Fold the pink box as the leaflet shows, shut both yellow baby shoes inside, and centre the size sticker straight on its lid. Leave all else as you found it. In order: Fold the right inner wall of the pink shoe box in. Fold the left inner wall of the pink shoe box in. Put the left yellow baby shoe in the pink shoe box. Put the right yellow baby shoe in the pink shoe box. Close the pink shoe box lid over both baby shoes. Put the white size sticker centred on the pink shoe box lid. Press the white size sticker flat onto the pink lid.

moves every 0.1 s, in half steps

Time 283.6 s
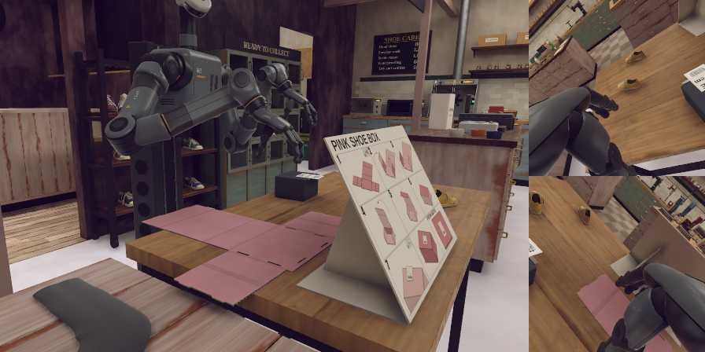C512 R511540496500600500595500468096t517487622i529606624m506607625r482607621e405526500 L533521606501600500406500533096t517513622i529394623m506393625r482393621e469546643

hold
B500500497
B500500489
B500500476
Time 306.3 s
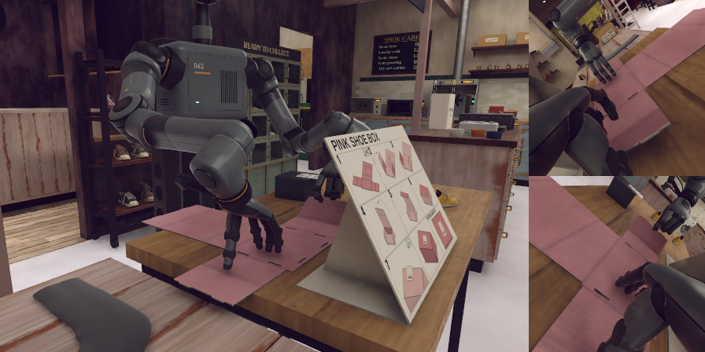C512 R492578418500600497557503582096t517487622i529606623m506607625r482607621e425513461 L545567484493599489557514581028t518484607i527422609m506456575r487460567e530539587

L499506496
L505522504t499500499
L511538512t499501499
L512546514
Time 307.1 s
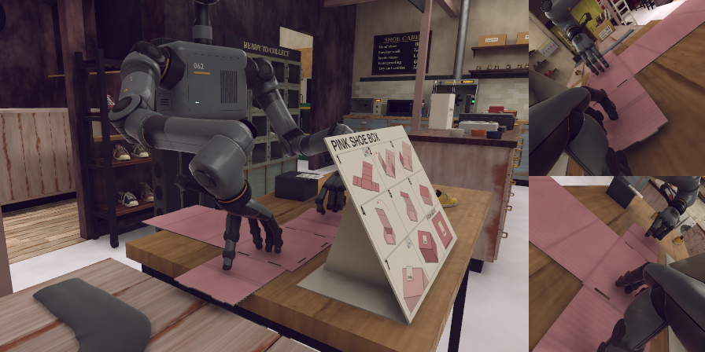C512 R492578418500600497557502582096t517487622i529606623m506608624r482607621e425513461 L547577488492599488557514581028t517484607i527422609m506456575r487460567e529540591

L502520501
L501512498t500501500
hold
Rm500502500 L503506499
hold
L501506498
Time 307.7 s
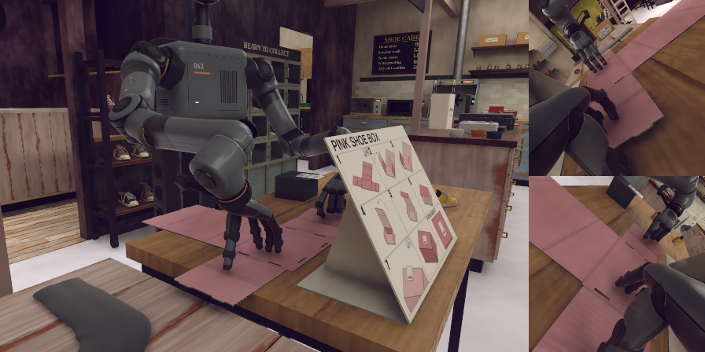C512 R492578418500600497557502582096t517487622i529606623m506608624r482607621e425513461 L547579488493599488557514581029t517485608i527422609m506456575r487460567e528540591

L498506493
L494506487
Rm500502501 L492506485
L492504485
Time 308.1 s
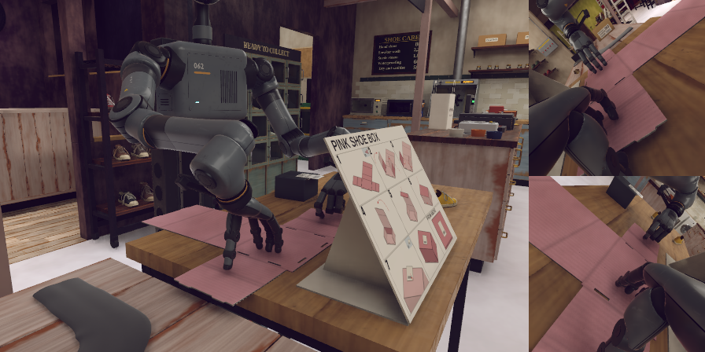C512 R493578418500600497557503582096t517487622i529606623m506607624r482607621e425513461 L546579487493599489557513581030t517486608i527422609m506456575r487460567e528540589

L495496488
L497486491t501499500
R500518500 L497476491
L497472491
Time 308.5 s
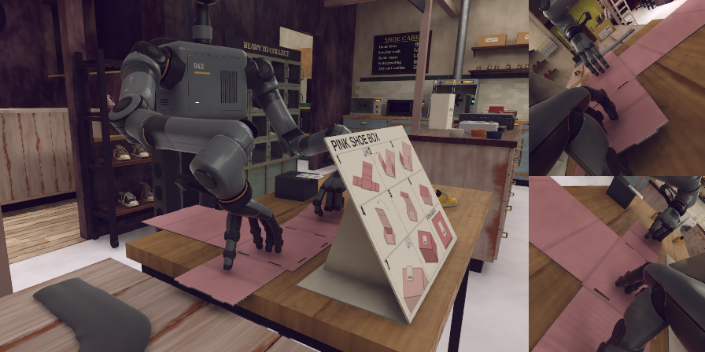C512 R493578418500600497557502582096t517487622i529606623m506607624r482607621e425513461 L545576485492599489557514581030t518486608i527422609m506456575r487460567e528540589

L497468491
L495464488
L493460483
L490454480t499500500
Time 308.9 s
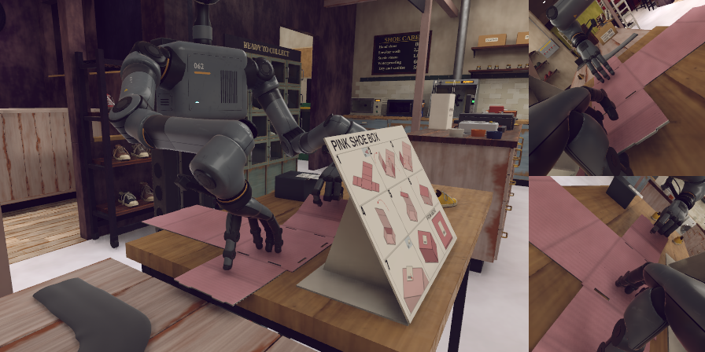C512 R492578418500600497557502582096t517487622i529606623m506607624r482607621e425513461 L544568483493599488557514581030t518485608i527422609m506456575r487460567e530539587

L487450475e502494475
L483448469
L480448464
L479452462t499499499
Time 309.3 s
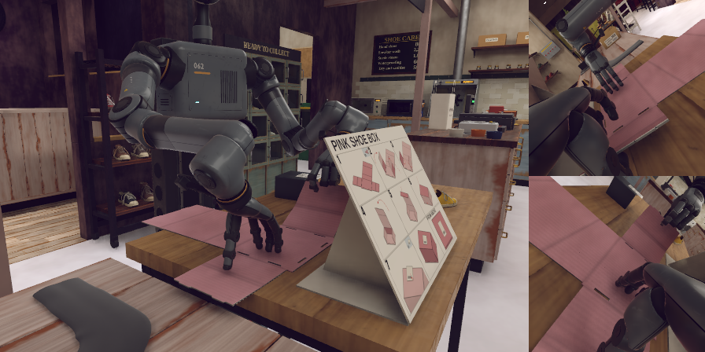C512 R492578418500600497557502582096t517487622i529606623m506608624r482607621e425513461 L540557477493599488557514581030t517486608i527422609m506456575r487460567e530537581

Rm500501501 L476458458
L481474469
L506508506
L531540540
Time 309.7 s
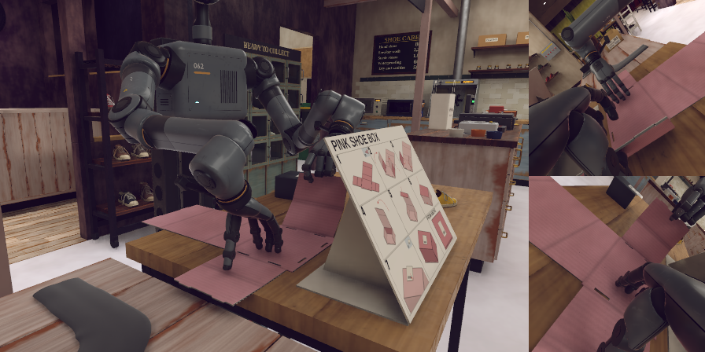C512 R492578418500600497557502582096t517487622i529606623m506608624r482607621e425513461 L537552473493599489557513581029t517485608i527422609m506456575r487460567e531536577

L540562553
L534562545t501501500
Rm500501501 L518538523
hold
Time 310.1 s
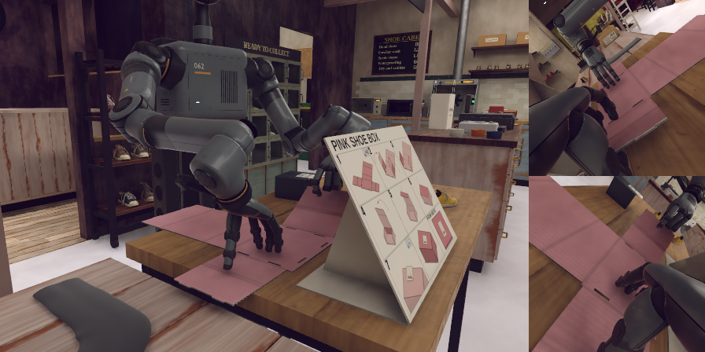C512 R493578418500600497557502582096t517487622i529606623m506607625r482607621e425513461 L543563482492599488557514581029t517485608i527422609m506456575r487460567e530538585

L501502498
hold
L507500504
L520494523
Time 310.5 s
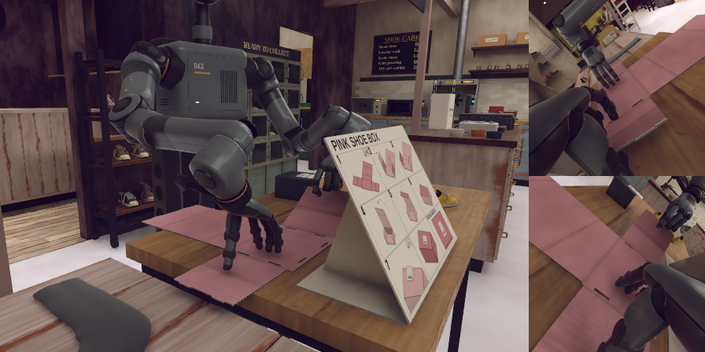C512 R492578418500600497557502582096t517487622i529606623m506607625r482607621e425513461 L543563482493599488557514581029t518485608i527422609m506456575r487460567e530538586

L533490542502500501500
L541492555508500496500
Rm500500501 L547496562513500492500e514494530
L552502567518500489500
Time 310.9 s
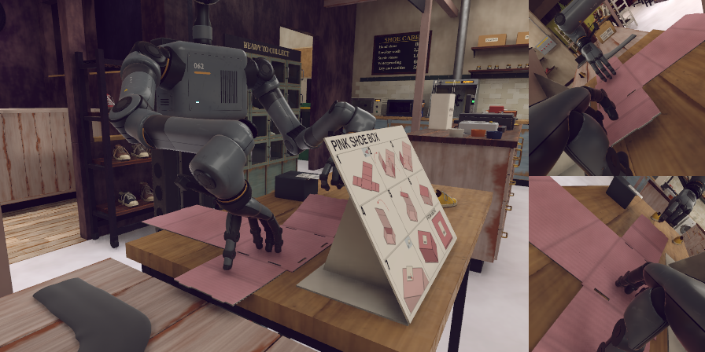C512 R492578418500600497557502582096t517487622i529606623m506607625r482607621e425513461 L552561494496600493557508582029t518485608i527422609m506456575r487460567e533538592

L555506570521500488500
L556508573521500486500
L556508573521500486500
L558508573523500486500
